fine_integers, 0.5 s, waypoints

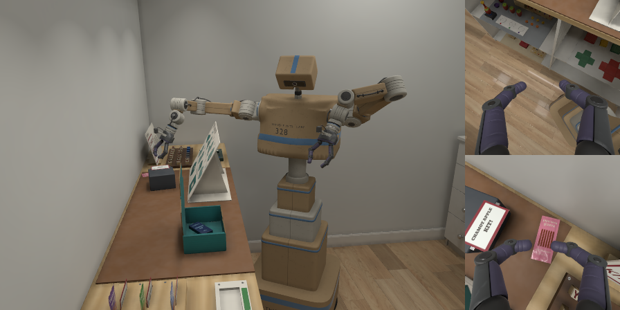R 404 -650 98, 48 -30 -83, -53 -85 0, 28, tips 0 -24 130, 0 20 130. L 417 182 167, 50 -29 -82, -50 -87 0, 55, tips 0 36 146, 0 -35 147. Base. Camera 1946 465 693, -87 -39 -30, -40 92 -3
40385,-64967,9845,27463,-7854,8461,2760,0,-2413,12991,0,2007,13018,41658,18166,16718,27592,-7363,8764,5491,0,3624,14595,0,-3527,14663,0,0,0

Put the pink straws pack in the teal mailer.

40583,-64858,9854,27500,-7836,8475,1264,0,-1703,13017,0,1144,13043,41702,18130,16698,27588,-7359,8776,5504,0,3645,14597,0,-3560,14667,-16,-13,0
